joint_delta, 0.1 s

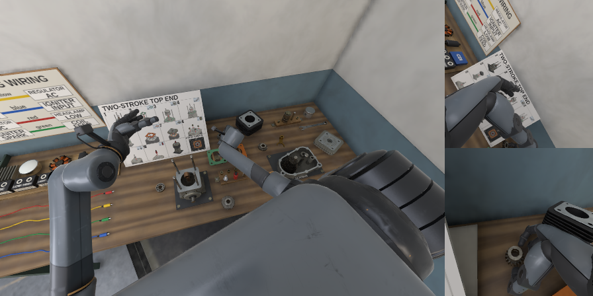R joints 6 15 -16 72 -15 -44 95, 599 -301 -1, 32 31 -89, 57 -82 -8, 28, tips 17 16 108, 27 77 109, 6 43 70, -13 40 63. L joints 2 16 -12 119 -147 47 -88, 549 0 356, 37 -92 -10, -83 -38 40, 96, tips 17 13 122, 29 -106 123, 6 -107 125, -18 -107 121. Torso joints 776. Base. Camera 112 -34 738, 48 -27 -83, -48 -88 0

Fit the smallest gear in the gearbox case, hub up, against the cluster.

R497513496520531492470496t501503500i500497500m500500503r500500502 L500500500501499500500500 B500500500
